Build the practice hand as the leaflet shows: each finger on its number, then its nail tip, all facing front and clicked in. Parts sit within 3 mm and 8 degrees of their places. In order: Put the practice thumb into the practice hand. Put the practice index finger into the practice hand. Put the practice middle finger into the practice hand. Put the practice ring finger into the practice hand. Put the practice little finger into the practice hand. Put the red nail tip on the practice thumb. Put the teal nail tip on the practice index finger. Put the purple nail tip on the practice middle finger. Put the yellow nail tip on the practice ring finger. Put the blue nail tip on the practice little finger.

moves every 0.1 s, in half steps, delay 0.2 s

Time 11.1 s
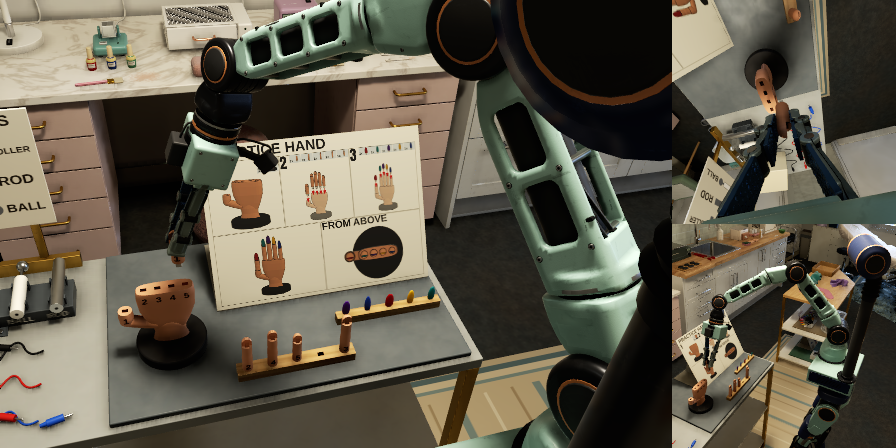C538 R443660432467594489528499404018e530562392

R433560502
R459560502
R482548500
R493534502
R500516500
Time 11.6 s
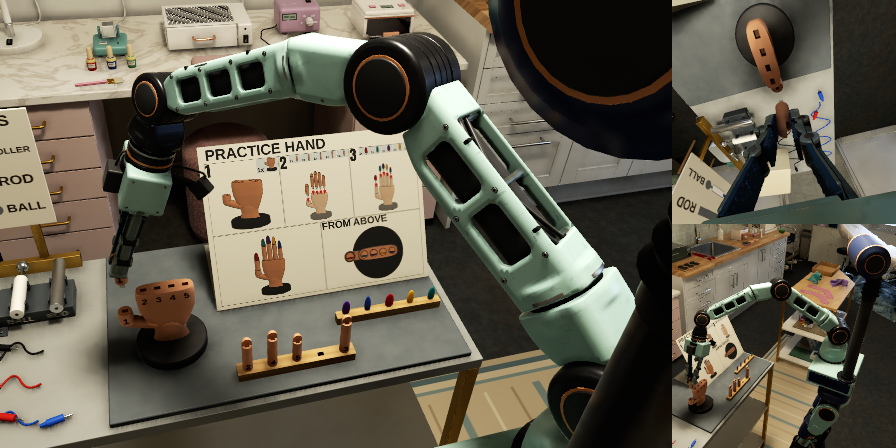C538 R424675432467594490528499404018e517577396

R502504501
hold
hold
R500518503
R499536504
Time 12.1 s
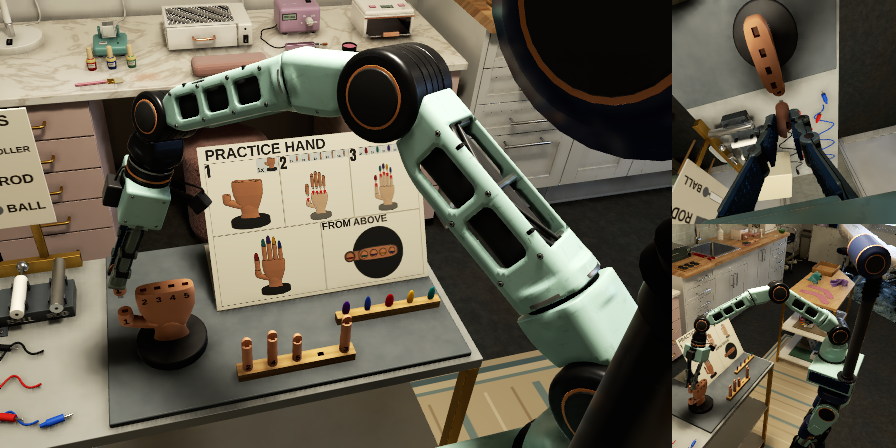C538 R424678432466593490527500404018e517578396

R500542503
R502532501
R502524501
R500522500
R500522500e493510499
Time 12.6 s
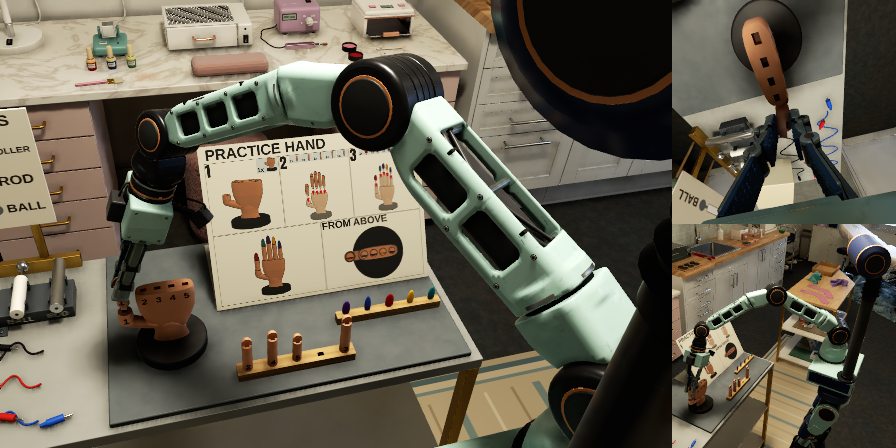C538 R424686433466594490528500404018e515582398

R502530501e492512501
R502538501e493514502
R503542503
R506542502
R506538502
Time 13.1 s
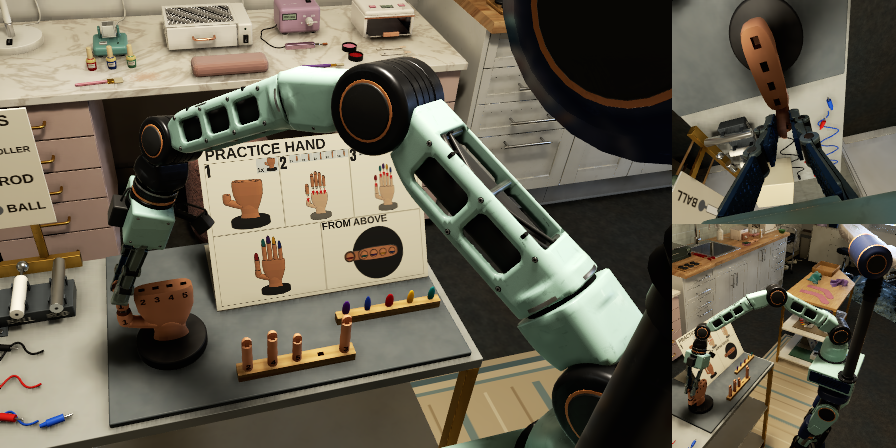C538 R423687432464593490527501404019e515583398

R504524501
R503512503
R502510501
hold
hold
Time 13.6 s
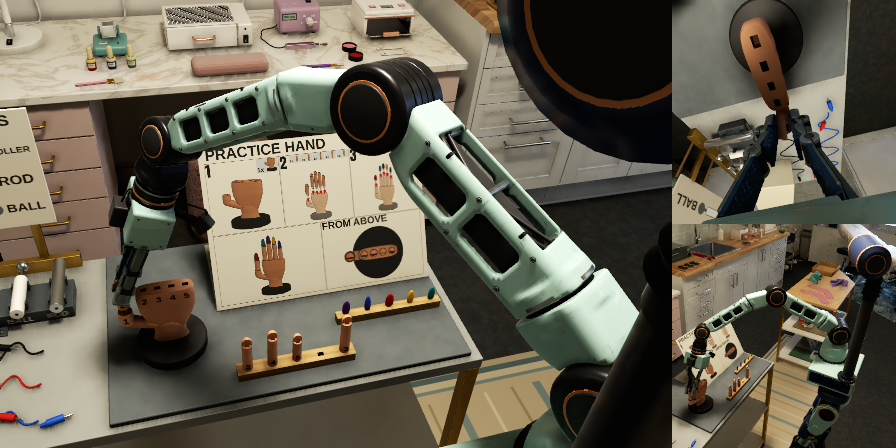C538 R424688433465593490527500404018e515583398

R500500500
R500488500
R500478500
R500476500
R500486500
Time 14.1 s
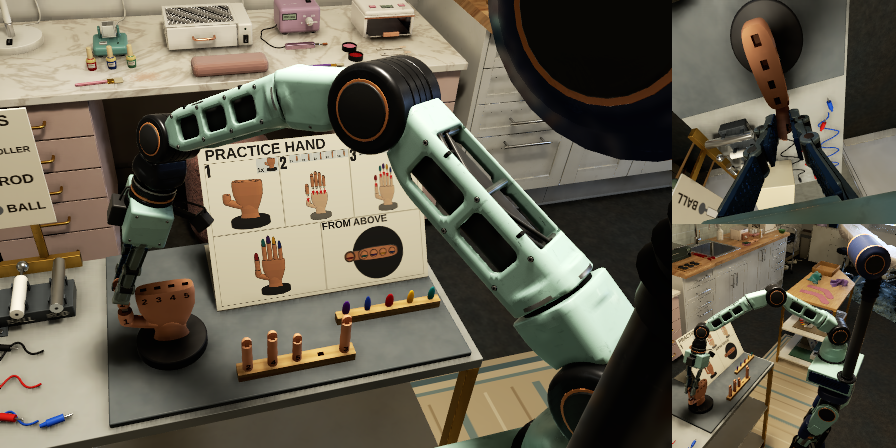C538 R424685433466593490527500404018e515581397

hold
hold
hold
R500504500500478500500
R499506502500462500500
R500508503497472500500
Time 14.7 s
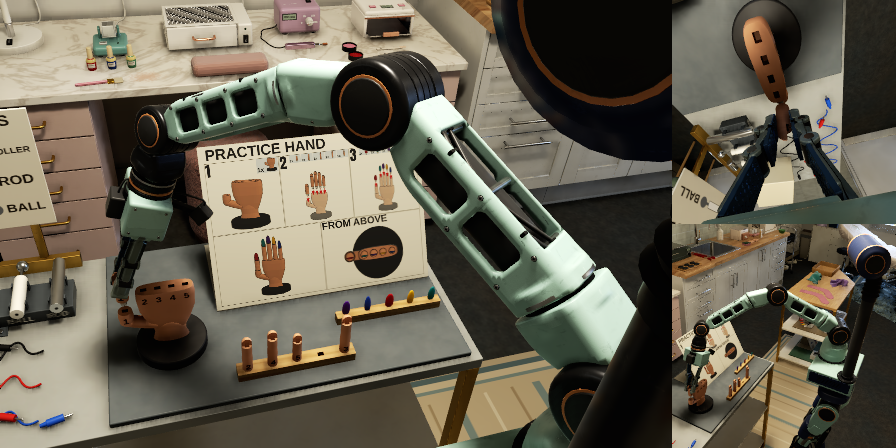C538 R424684432466594490529500404018e515582398

R500502500499490502500
hold
hold
R500512500
R500520500
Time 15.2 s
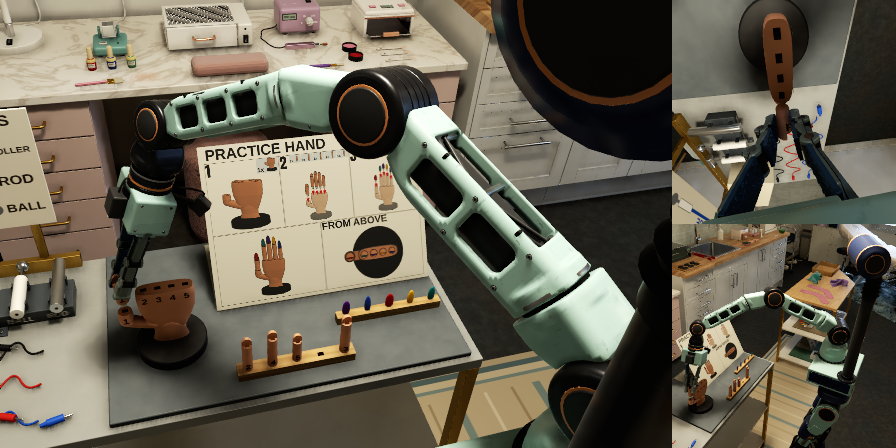C538 R424684433468593484545500411018e515586400

R500522500
R500520500
R500522500
R502522501
R503520500
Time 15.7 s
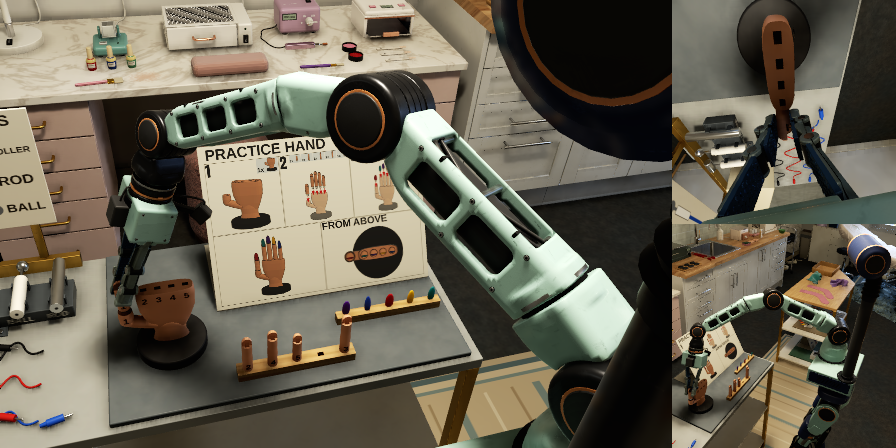C538 R424689433468593484545500411018e514588401

R503526500
R502528501
R500524500
R500512500
R500502500
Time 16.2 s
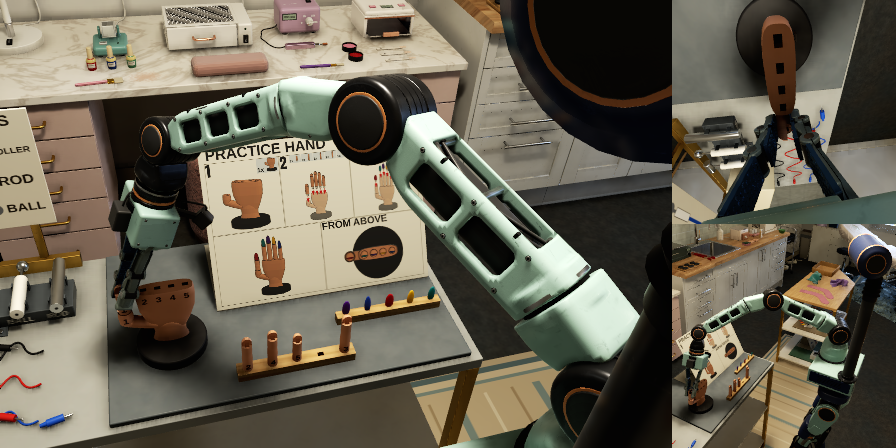C538 R424690433467593484545500411018e514589402

R500498500
hold
hold
hold
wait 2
R500496500
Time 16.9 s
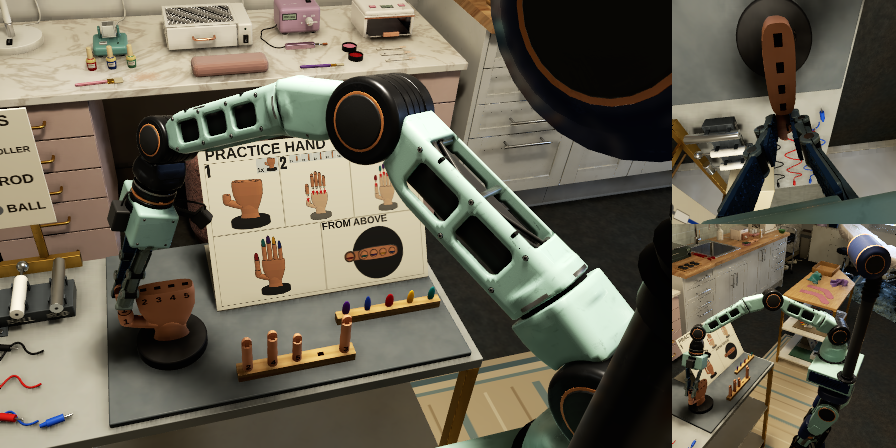C538 R424690433468593484545500411018e514588401

hold
hold
R500500500
hold
hold
hold
R500500500500500500518
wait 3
R500494500
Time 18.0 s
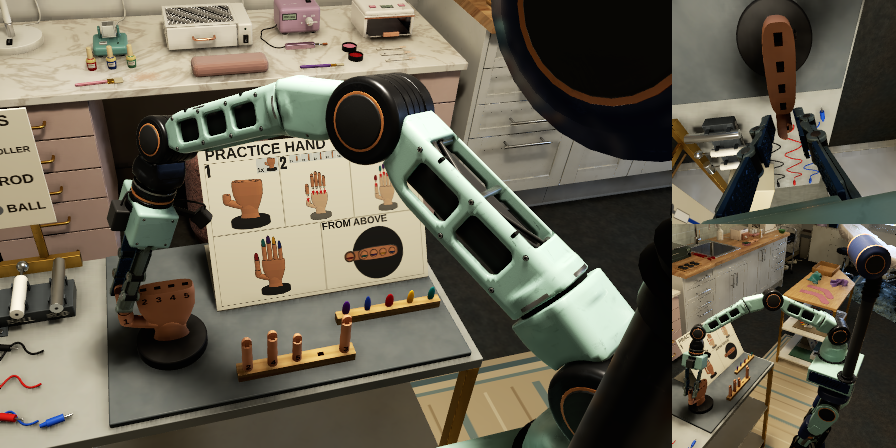C538 R424690433468593484545500411036e514588401

R500476500
R503456500
R510440498
R526434493498502499500
R551438488498506499500
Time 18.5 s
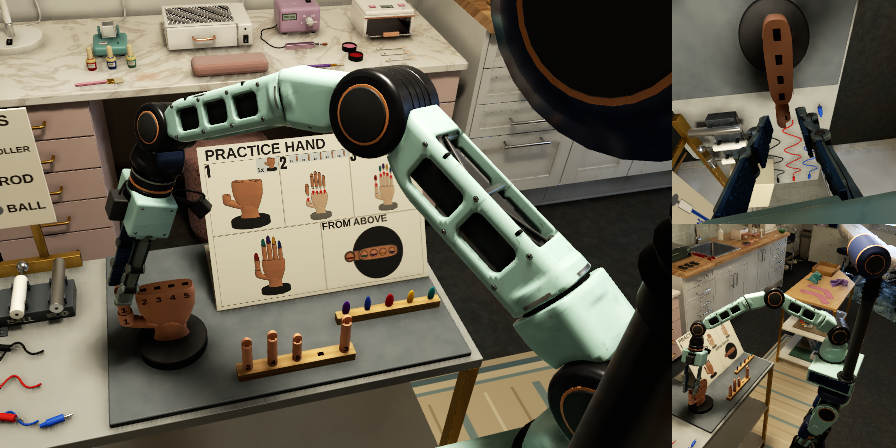C538 R425682432468593484545500411036e516583400

R575452485498508499500
R588476482500508500500
R593498481500510497500
R593514481500510497500
R592524480498510499500
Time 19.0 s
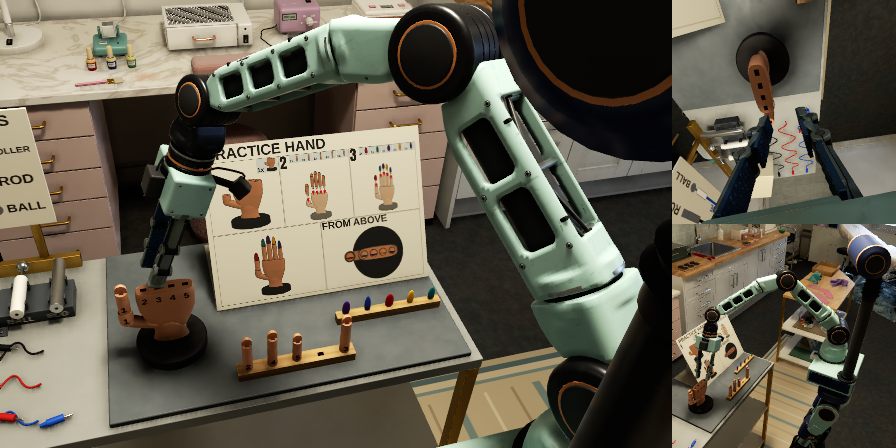C538 R444672428467593487538500408036e531564396

R591534482498508499500
R584544484500508497500
R578556484500510497500
R564560486498510499500
R547558490
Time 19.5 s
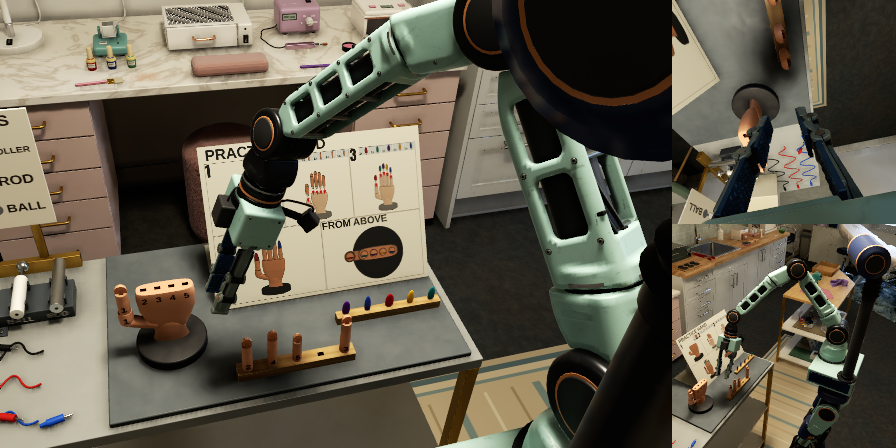C538 R468682423466594490529500404036e544556394

R529552493
R514540496
R506526499
R502512501
hold
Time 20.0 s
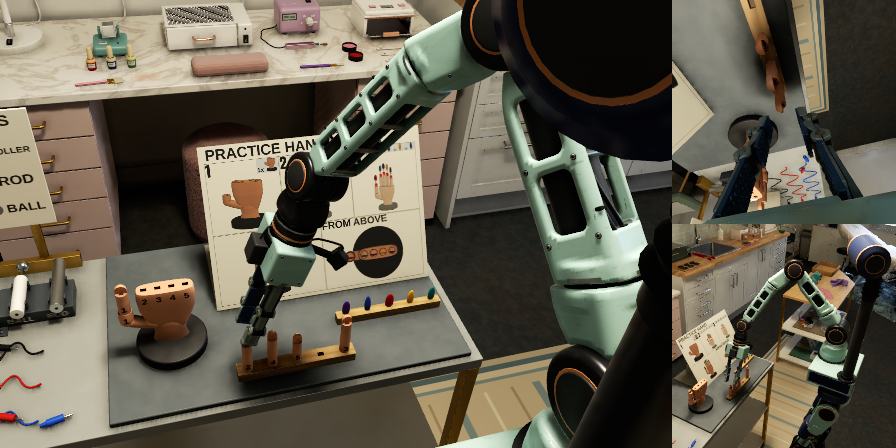C538 R475694422466594490527499404036e545560400

hold
R500516500
R499534502501500498500
R499542502
R499538502
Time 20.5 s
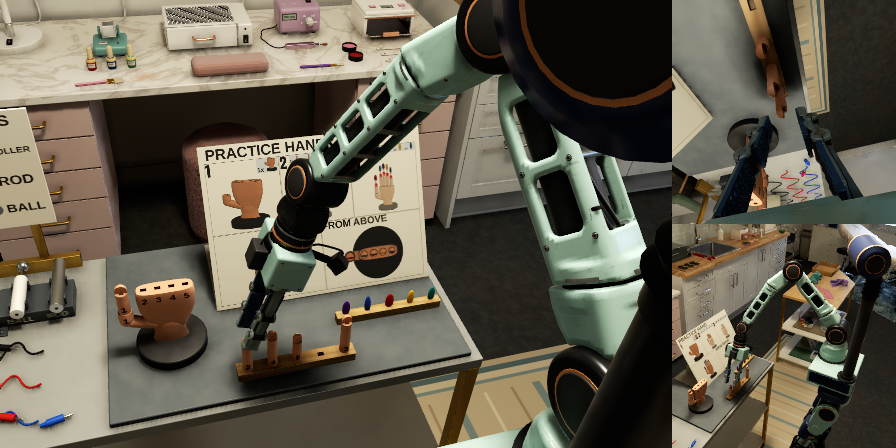C538 R475698422467594490527499404036e544562402

R501530498
R500520500
R500510500
R500504500
hold
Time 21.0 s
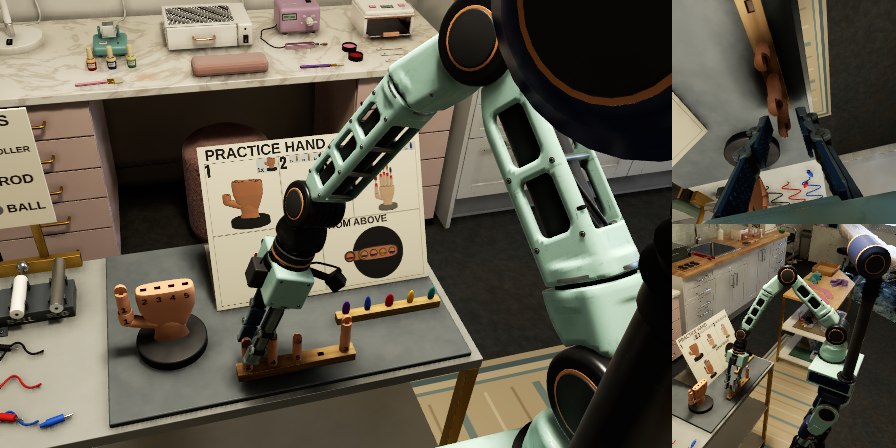C538 R475705422467594490527500404036e542567405

R500500500500500500464
R500500500
hold
hold
hold
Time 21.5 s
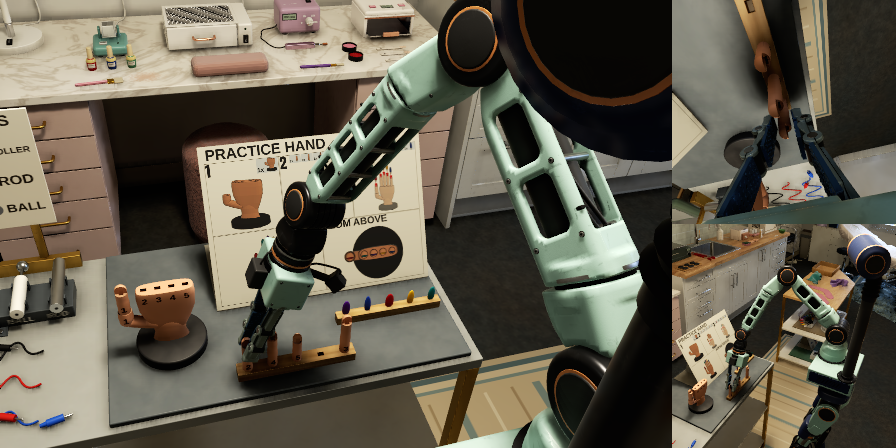C538 R475706422467594490527500404017e542567405

hold
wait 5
R499502502
hold
hold
hold
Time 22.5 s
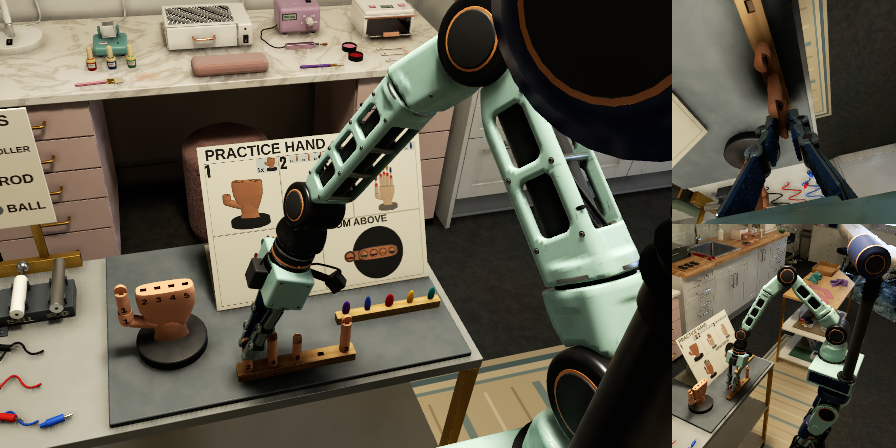C538 R475706422467594490527500404016e542567405

R500482500
R500462500
R497438500e508460465
R492422501e509454455
R481408505
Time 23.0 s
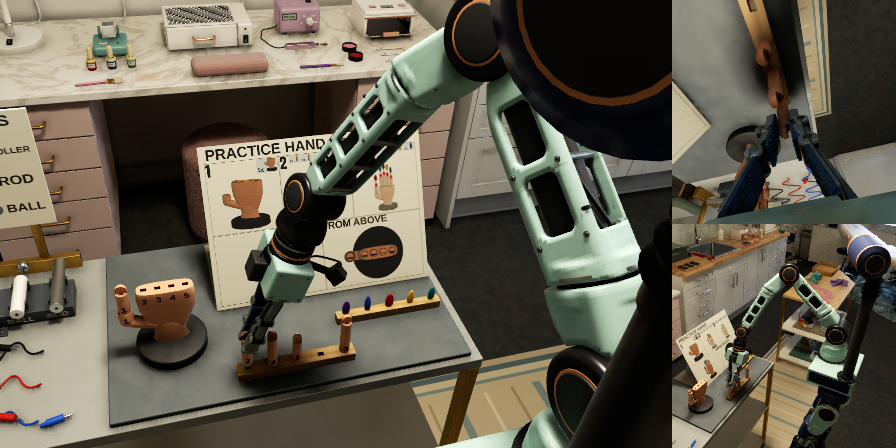C538 R475698422467594491527500404016e543562401

R467404509
R449412515
R432422522
R420438524
R410452527
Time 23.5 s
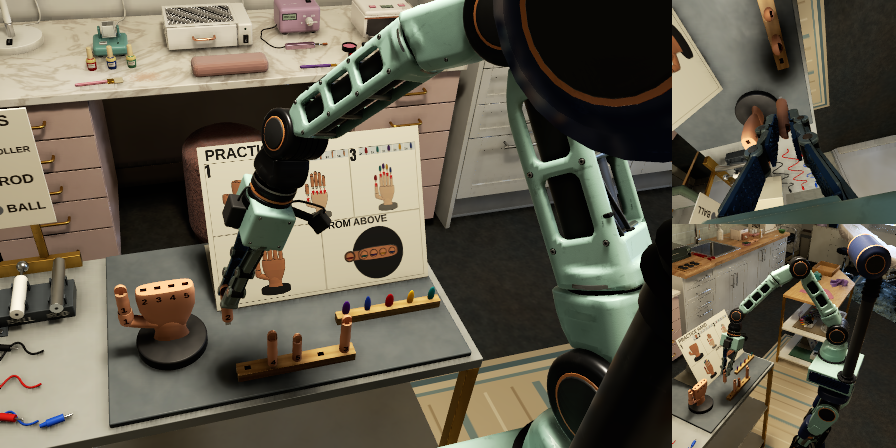C538 R464674425467594490527500404016e542554391

R405470530
R402482530
R414496525
R431506521
R453514513500500503500
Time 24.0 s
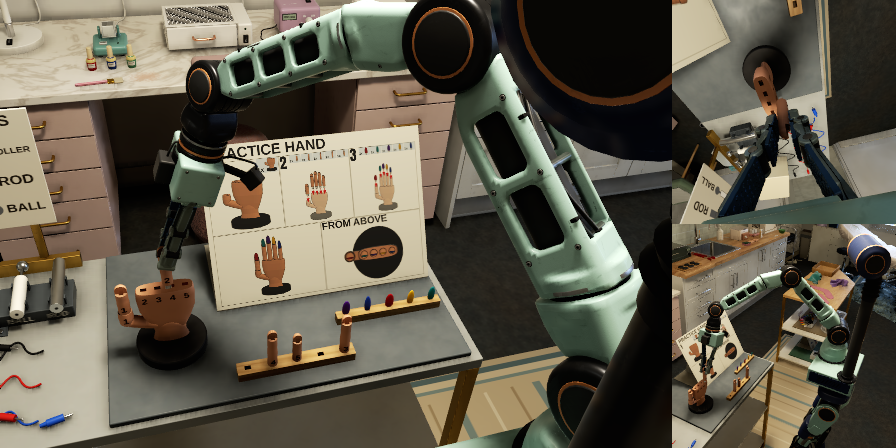C538 R440667433468594490527499404016e528565394

R472518508
R489512504
hold
hold
hold
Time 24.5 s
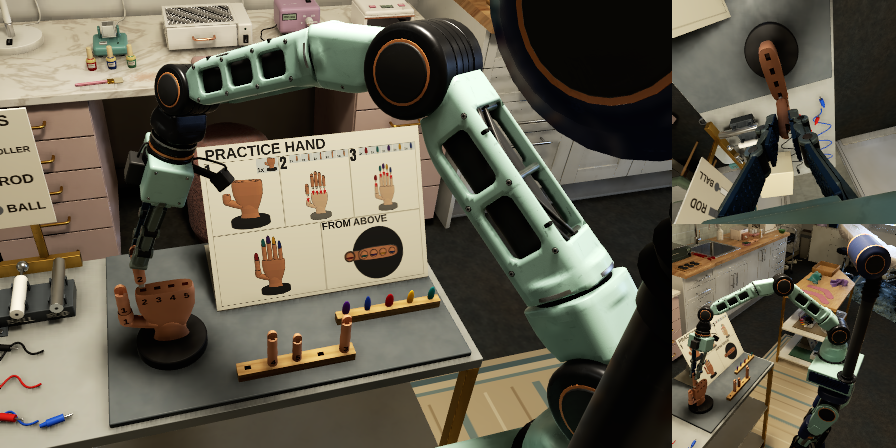C538 R433670435467594490527499404016e523571396

R502506501
R502514501
R502520501
R502520501
R502522501
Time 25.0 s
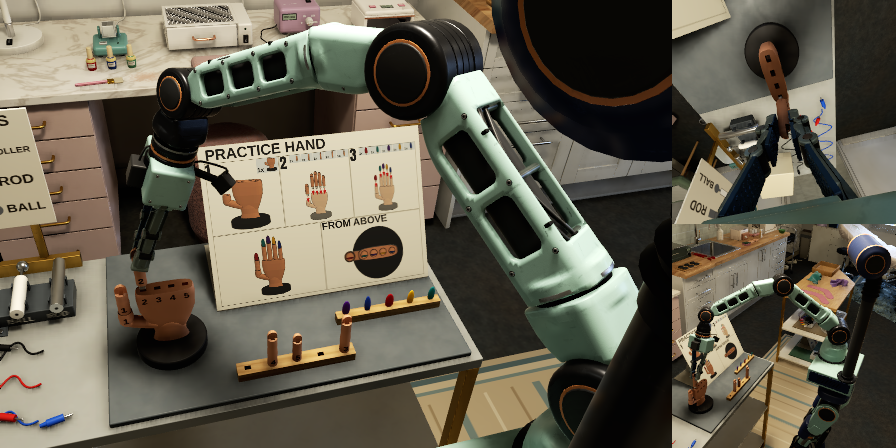C538 R433672435467594490527499404016e523572397

R502522501
R502522501
R503524500
hold
hold
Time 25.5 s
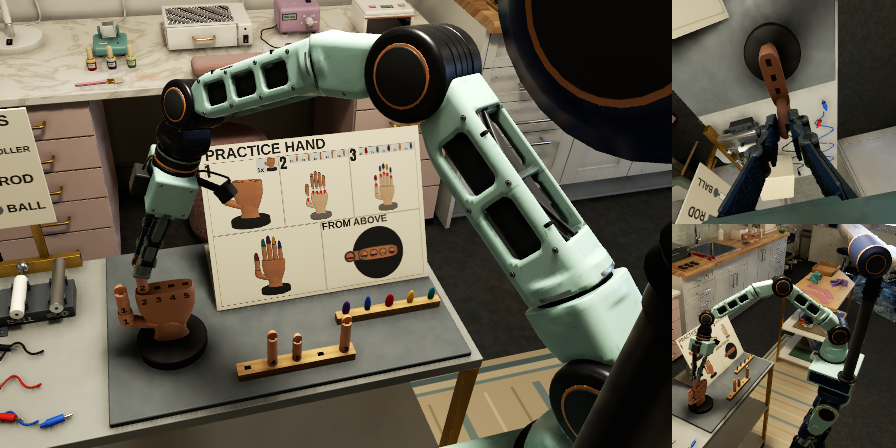C538 R433675435466593490527500404016e523573398

R502510501
R500500500
R500496500
hold
hold
R500496500500500500520
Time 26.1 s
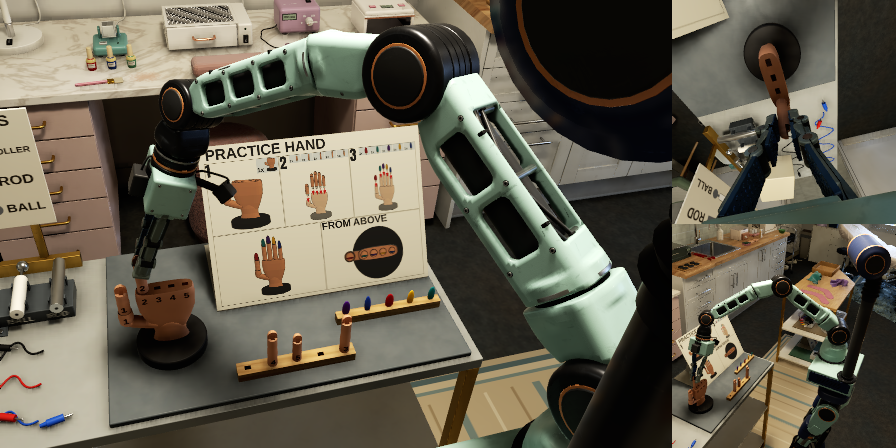C538 R433675435467594490527499404016e523573397

hold
hold
hold
hold
hold
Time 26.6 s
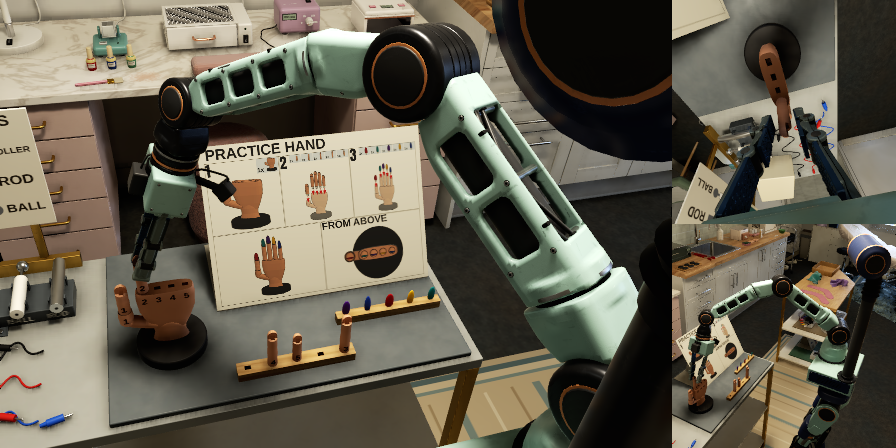C538 R433675435467594490527500404036e523573397

R500492500
R500474500
R512456502
R530446504
R556450505
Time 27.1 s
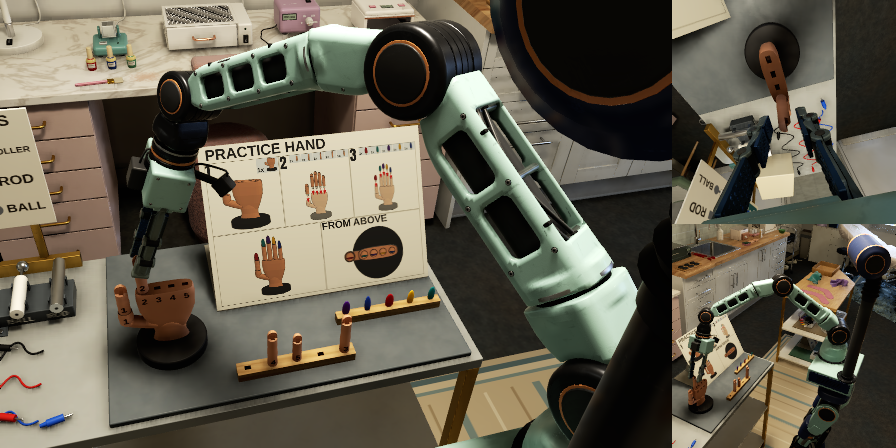C538 R434670435467594490527500404036e524570396

R580464504
R596482504
R601498501e555456484
R599510499e552462484
R599518499500500497500
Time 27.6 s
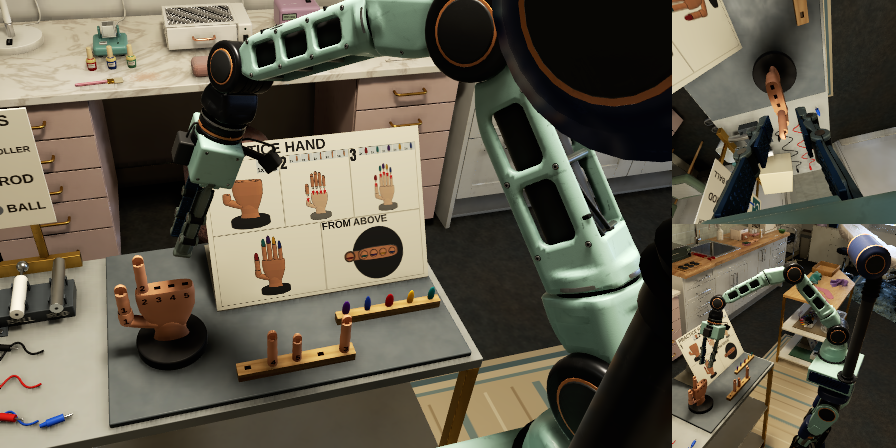C538 R455662436466594491527500404036e539557392

R598524498
R596530497
R596534497
R593536497
R593542497
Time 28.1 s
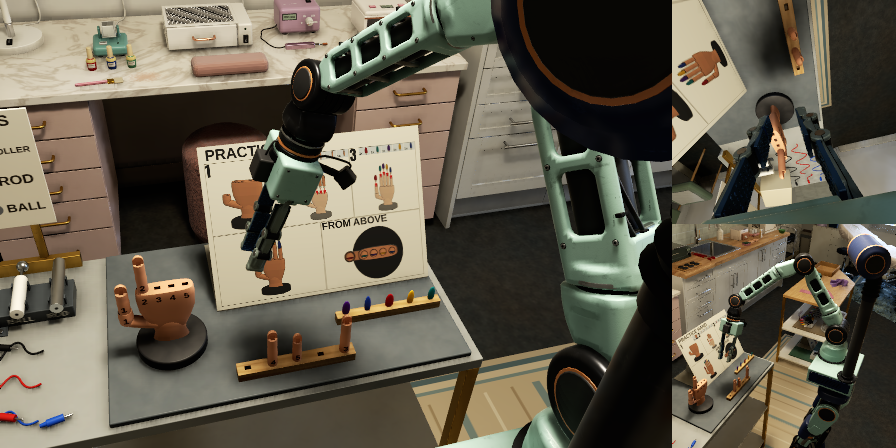C538 R481669435467594491527500404036e553550390

R591544497
R589548496
R585552495
R573554496
R559552497
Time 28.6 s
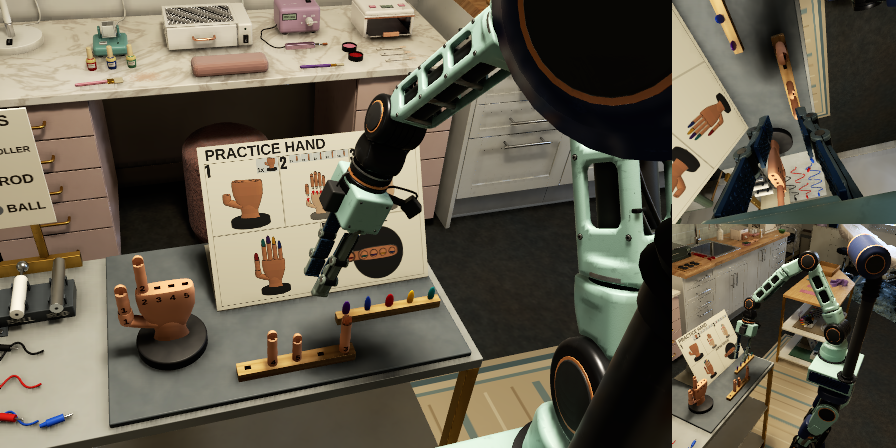C538 R506681434467594491527500404036e564550393

R540542499
R521534499
R508522499
hold
hold
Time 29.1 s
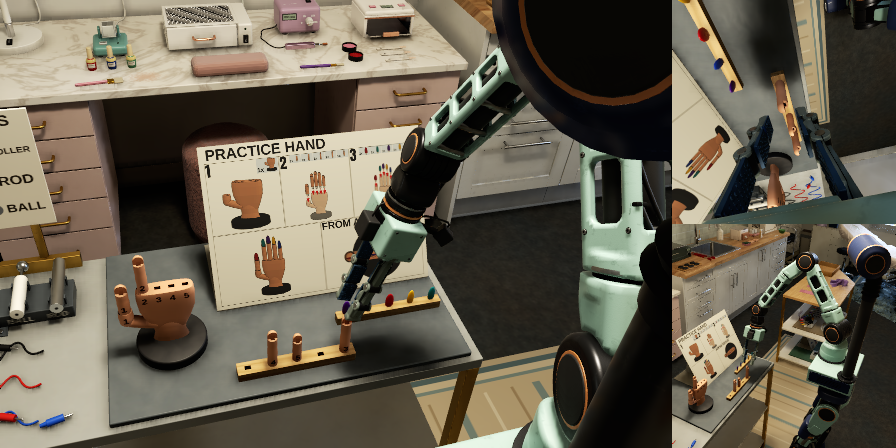C538 R515692434467594490527500404036e569554399

hold
R501516498
R501532498
R501540498
R500538500501500498500
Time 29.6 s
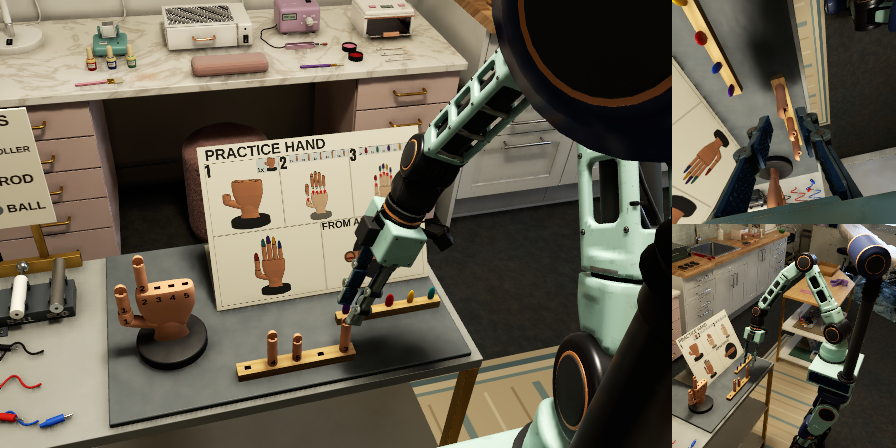C538 R516695433468594490527499404036e568556402

R500530500
R500522500
hold
hold
R500500500
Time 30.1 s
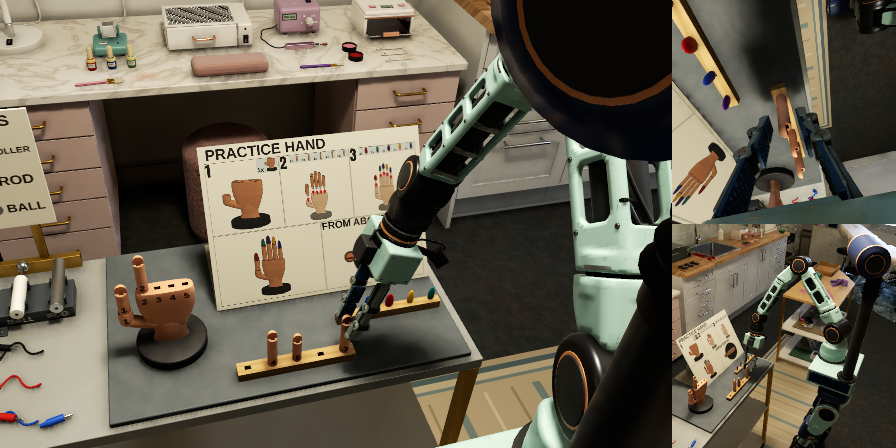C538 R516702433468594491527500404036e568560406

R500500500500500500464
hold
hold
hold
hold
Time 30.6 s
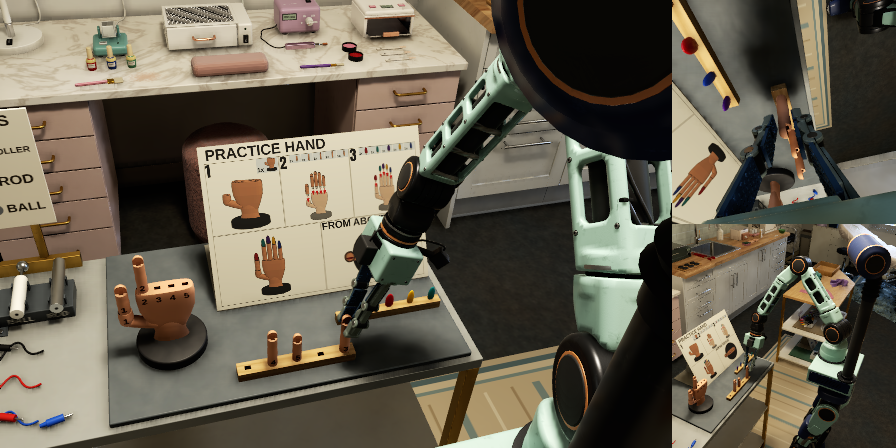C538 R516702433468594491527500404017e568560406

hold
hold
hold
R500484500
R500464500
R496442499
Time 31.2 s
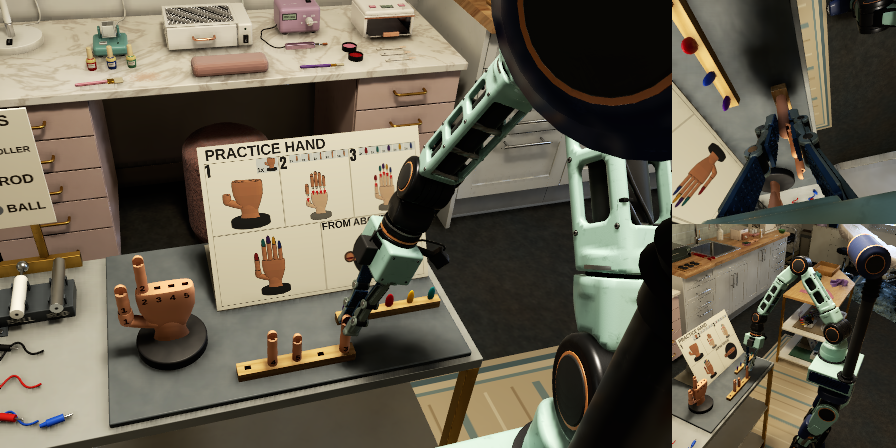C538 R516702433468594491527500404016e568560405

R490428500
R473418501
R455416501
R436424502
R425436503
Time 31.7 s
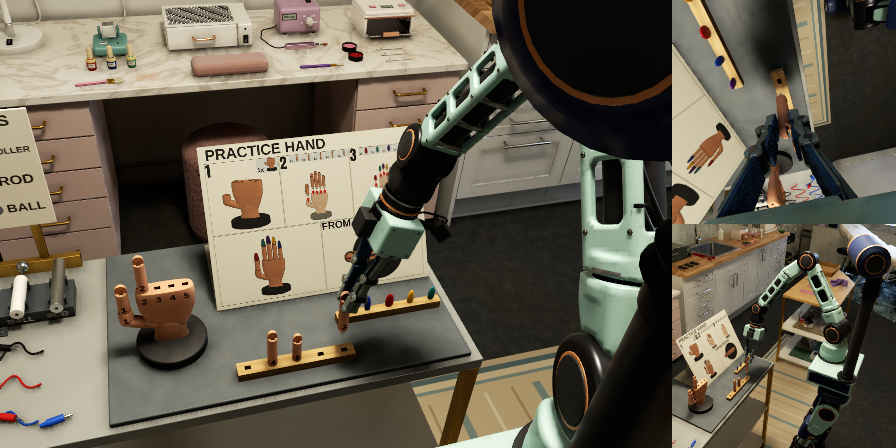C538 R512684434468594491527500404016e566549392

R417448503e462496484
R408456504e457502493
R404464503e457508501
R402470505e455514507
R401478503
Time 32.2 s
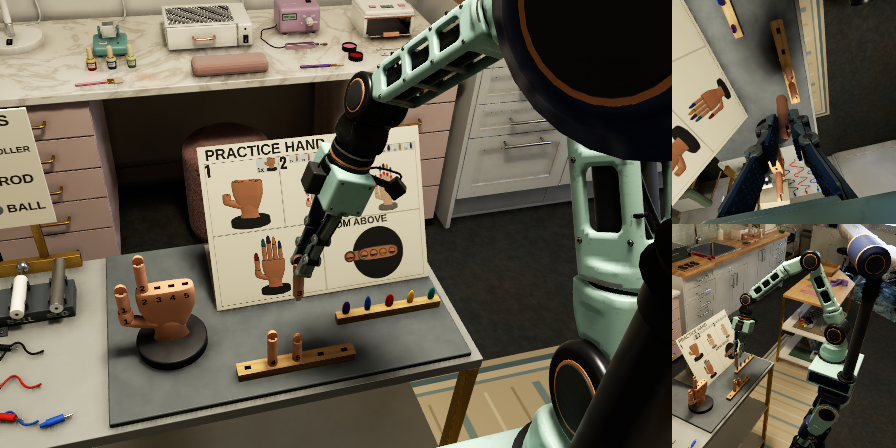C538 R490668434469595491527499404016e555548388

R402484502
R401488503
R398492504
R401498503
R401502503
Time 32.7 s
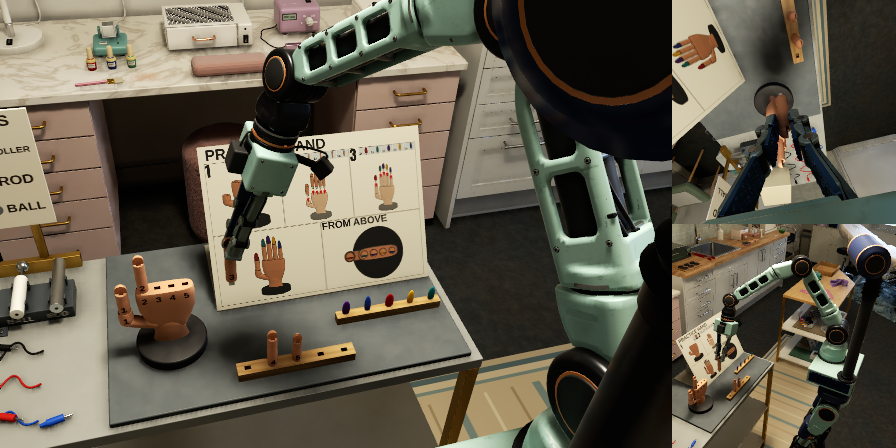C538 R463663435469595490527499404016e541555392

R417506503
R431510502
R453512503
R473514501
R489508501
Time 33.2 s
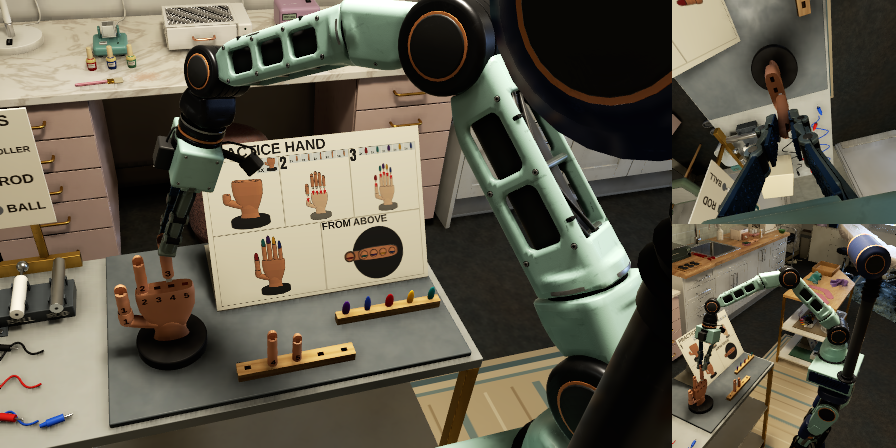C538 R441665436469595490527499404016e528566395

R497502500
R500500500
hold
hold
R500508500
R500516500
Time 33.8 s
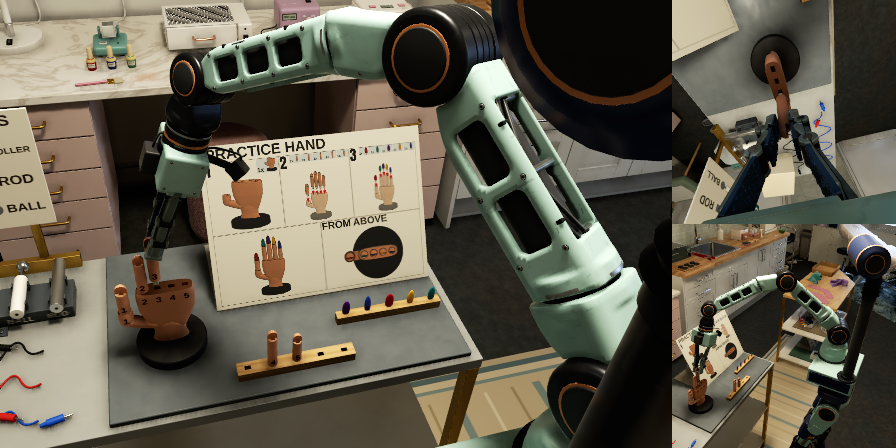C538 R438666436468594491527500404016e527567396

R502522501
R502520501
R502520501
R502522501
R502520501
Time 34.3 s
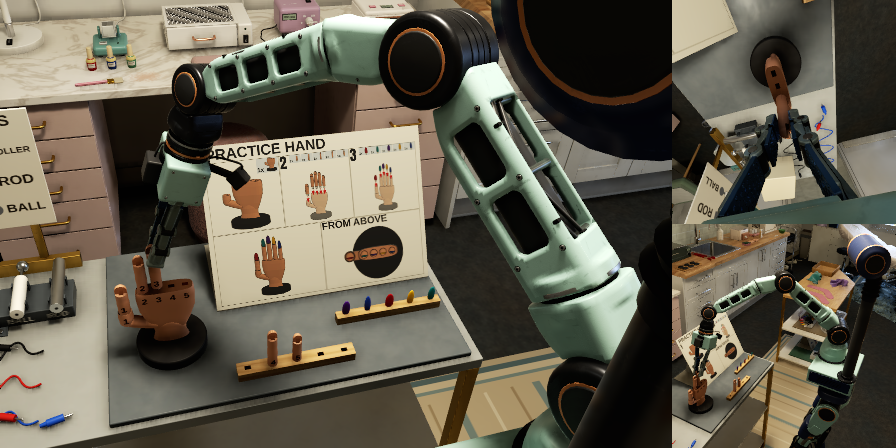C538 R439671437468594491527500404016e526569397

R503526500
hold
R500522500
R500512500
R500500500
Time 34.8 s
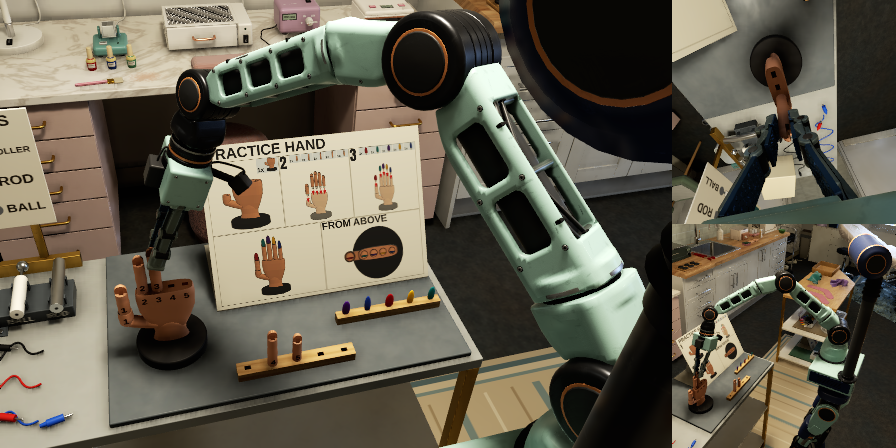C538 R438672437467594491527500404016e526569397

R500498500
hold
hold
R500498500498500499520
hold
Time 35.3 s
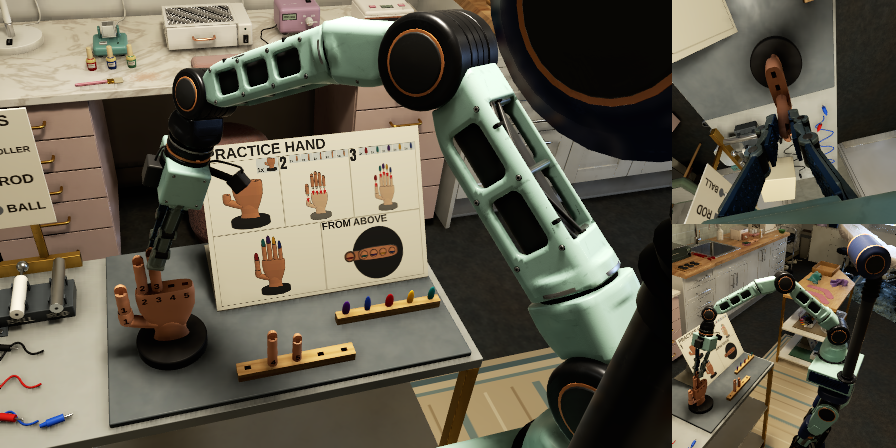C538 R438672437468594491527500404016e526569397

hold
hold
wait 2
R500492500
R500476500
R507456501
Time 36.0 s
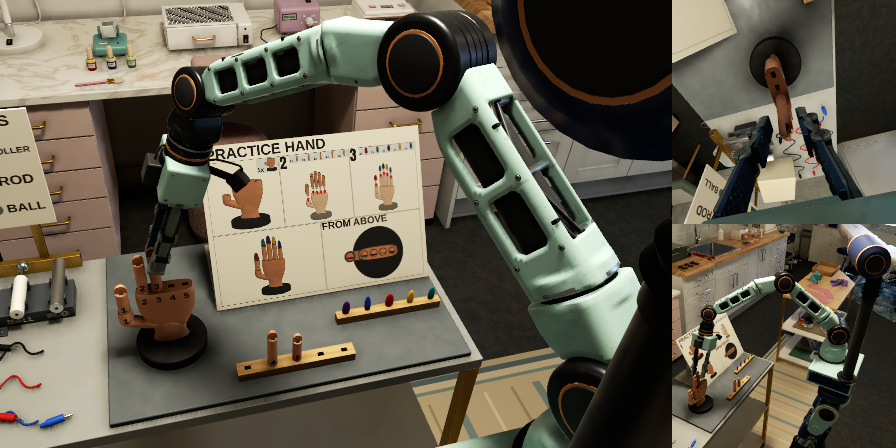C538 R438671436468594490527499404036e526569397

R524442502
R550446500
R575464492
R590488486
R592512480
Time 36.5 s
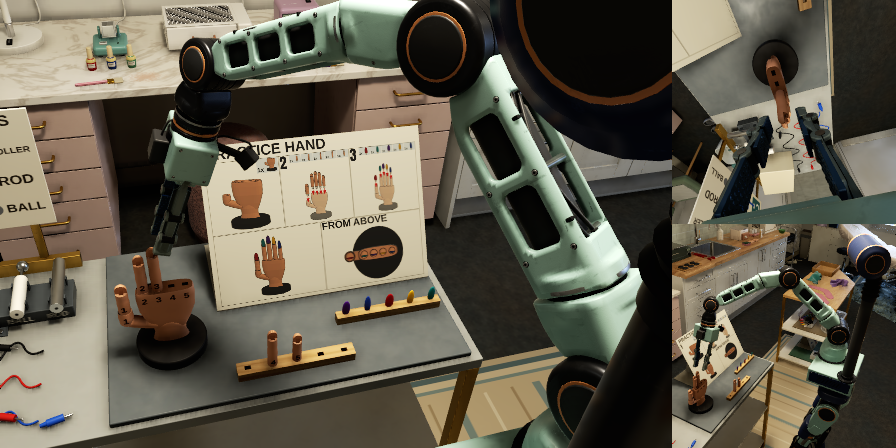C538 R446660436468594491527500404036e535559393

R586534478
R579548477
R574558476e526486493
R569564477
R562572479
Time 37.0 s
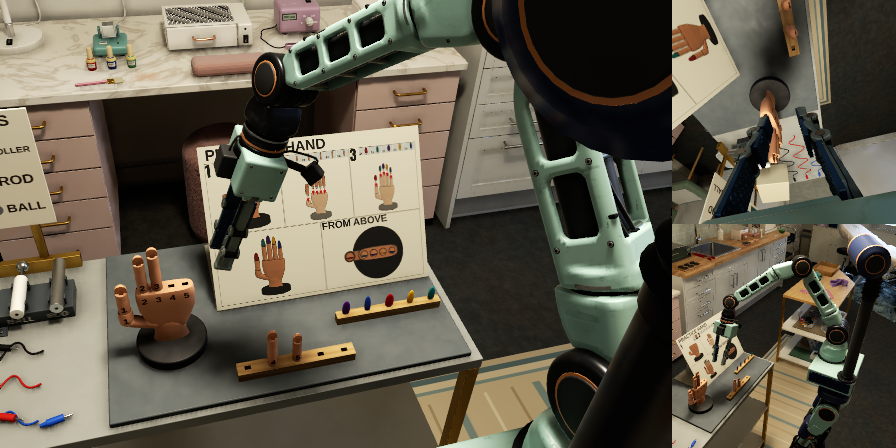C538 R469667431468594491527500404036e547551389

R558580480
R544576485
R530568489
R518554494
R508538496
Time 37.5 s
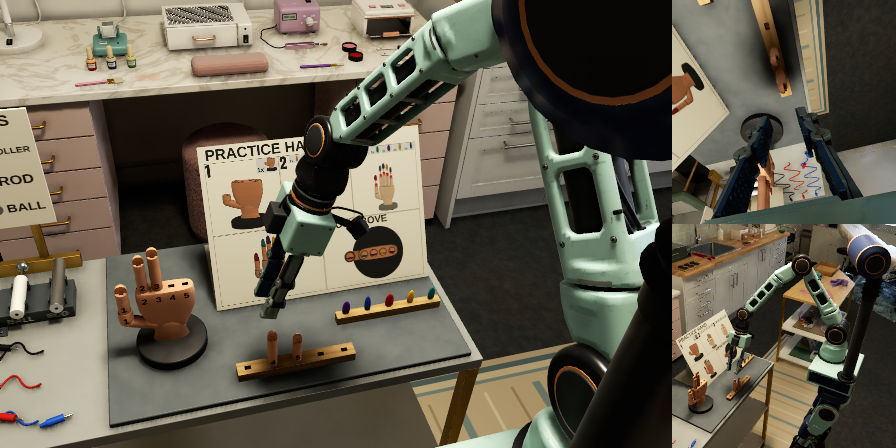C538 R484686425468594490527499404036e551555396

R504522498
R501508498
R500502500
hold
hold
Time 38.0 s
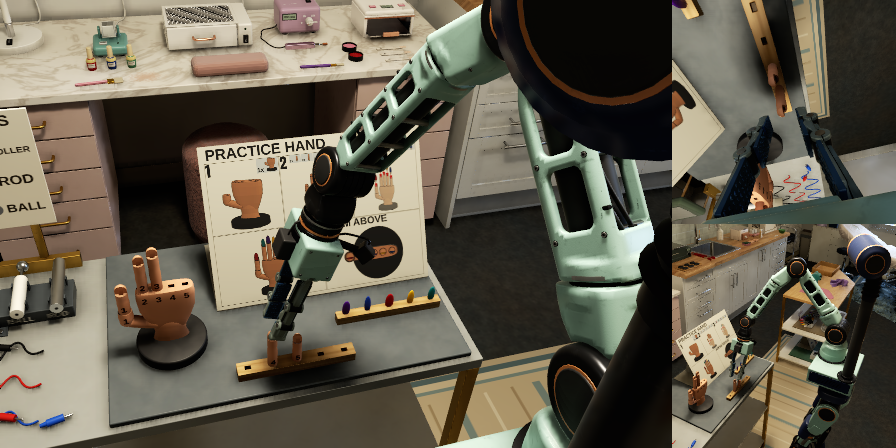C538 R485693425468594490527499404036e550557399

R499516502
R499532502
R499540502
R500538500
R500532500
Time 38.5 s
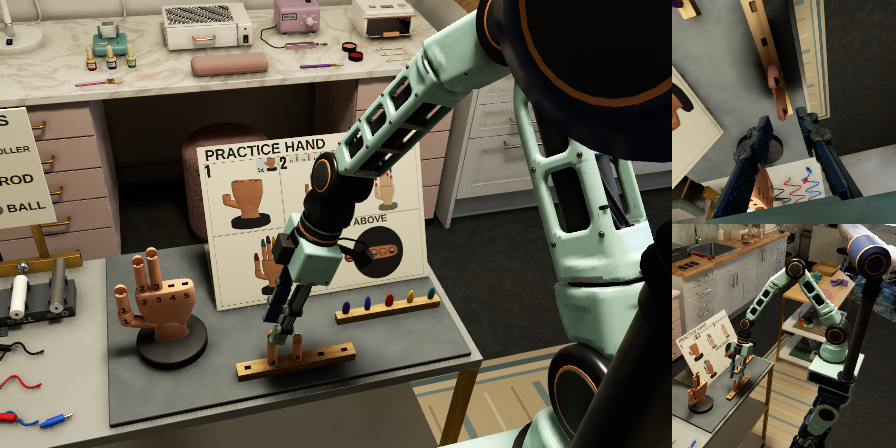C538 R485698425468594490527499404036e549561402

R500522500
R500512500
hold
hold
R500498500501500498464
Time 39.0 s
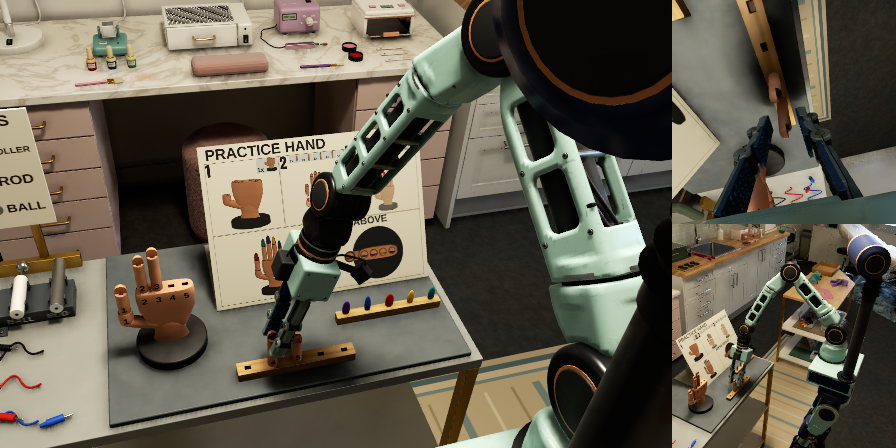C538 R485704425468594490527499404036e547564405

hold
R500500500
hold
hold
hold
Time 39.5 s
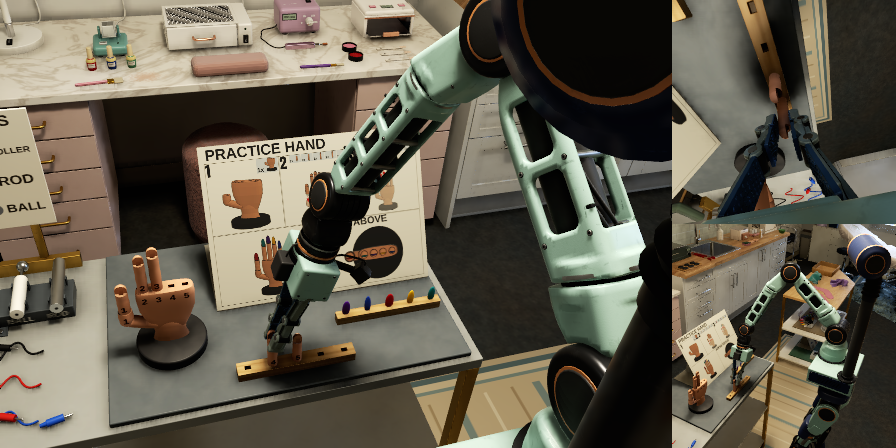C538 R485704425469595491527500404016e547564405

hold
hold
R500482500
R500460500
R497438500
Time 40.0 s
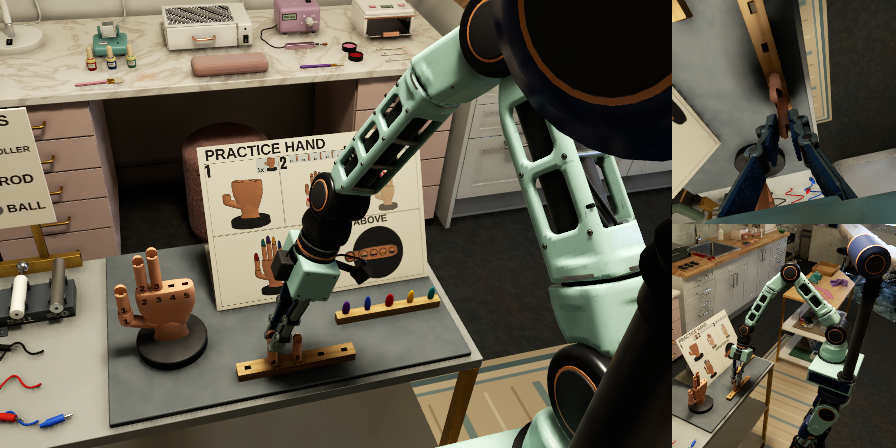C538 R485701425469595491527500404016e547563404

R492424501
R481414505
R468406510
R452412514
R437422520
